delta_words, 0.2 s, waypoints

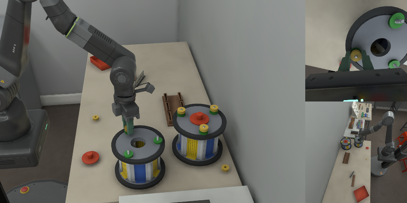R -100 746 868, 0 100 0, 45 0 -89, 26. Base. Camera 903, -1 59 81, 100 2 0

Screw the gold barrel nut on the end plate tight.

R right 1 down 1 away 1 cw 1 open 12 B500500500
